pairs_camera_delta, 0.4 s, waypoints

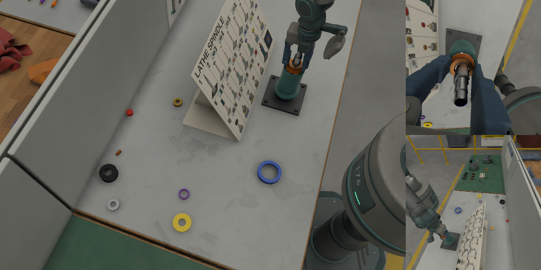R 321 -226 1161, 11 51 86, 89 33 -31, 45. Base. Camera 1116, 1 -46 -89

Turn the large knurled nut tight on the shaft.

position x=-15 y=+10 z=-6 rotation rx=-0.2 ry=+24.0 rz=+45.9 grip=-9 | base forward=+0 left=+0 turn_left=+0.0
